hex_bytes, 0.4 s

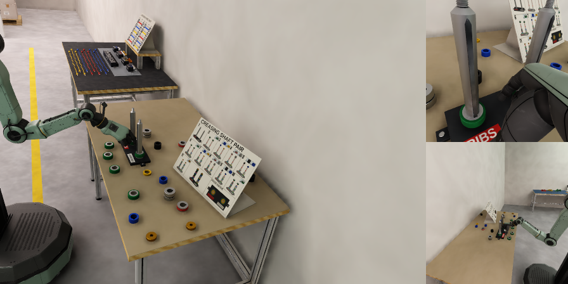R -354 888 1417, 17 86 47, 94 0 -34, 63, tips 20 -1 150, 20 111 150, 8 52 89, -13 48 80. Base. Camera 947, 7 51 86, 99 -13 0

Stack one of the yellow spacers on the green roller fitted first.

4D196956D7F77658149C380288B7F980274876E800800800800800800800800800
